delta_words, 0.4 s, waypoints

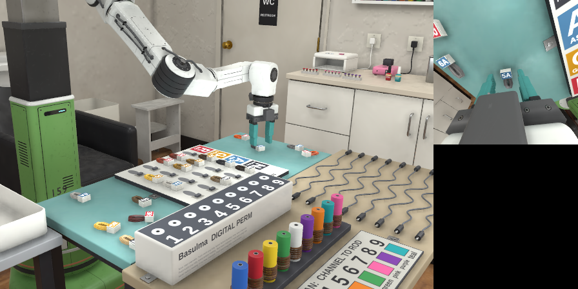R 156 458 1449, 0 100 0, -88 0 -48, 50. Base. Camera 494, 1 31 95, 100 -2 0

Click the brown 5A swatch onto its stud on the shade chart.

R left 1 down 21 away 1 tipaway 0 close 40 B500500500
